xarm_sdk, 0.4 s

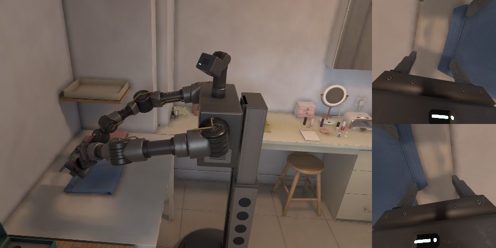R 789 -74 101, 66 17 -73, 74 0 67, 86. L 788 43 101, 65 -24 -72, -74 0 -67, 84. Base. Camera 152 1264 1062, 3 -89 -46, -100 -5 3
right.set_servo_cartesian([789.4, -73.6, 100.6, 137.7, -7.4, 96.3])
right.set_gripper_position(662)
left.set_servo_cartesian([788.2, 43.4, 100.5, -137.2, -10.4, -99.3])
left.set_gripper_position(651)
base.move(0.0, 0.0, 0.0)

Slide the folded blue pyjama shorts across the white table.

right.set_servo_cartesian([767.1, -94.8, 104.2, 143.3, -7.2, 95.2])
right.set_gripper_position(186)
left.set_servo_cartesian([761.1, 43.1, 104.7, -143.2, -11.6, -98.0])
left.set_gripper_position(175)
base.move(-0.2, 0.0, 0.0)
